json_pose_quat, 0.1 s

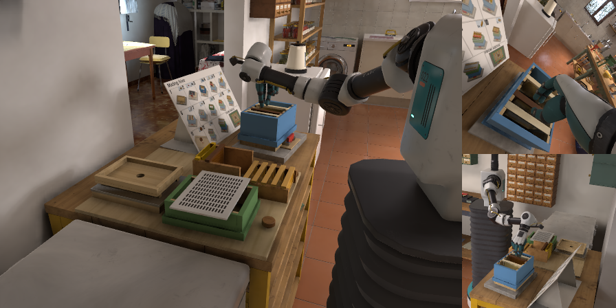R 359 -735 188, -2 -2 -100, -28 -96 3, 16, tips 14 31 125, 23 61 125, 6 62 125, -10 42 58, -22 41 52. Base. Camera 304 577 572, 12 -90 -42, -99 -14 1
{"arm": {"position": [0.359, -0.735, 0.188], "rotation": [0.011, 0.990, -0.143, -0.008], "gripper": 0.016, "thumb": [0.014, 0.031, 0.125], "index": [0.023, 0.061, 0.125], "middle": [0.006, 0.062, 0.125], "ring": [-0.010, 0.042, 0.058], "little": [-0.022, 0.041, 0.052]}, "base": [0.000, 0.000, 0.000]}

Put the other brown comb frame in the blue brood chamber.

{"arm": {"position": [0.376, -0.721, 0.198], "rotation": [0.008, 0.998, -0.070, -0.010], "gripper": 0.017, "thumb": [0.015, 0.030, 0.125], "index": [0.023, 0.062, 0.126], "ring": [-0.010, 0.042, 0.063], "little": [-0.021, 0.040, 0.058]}}
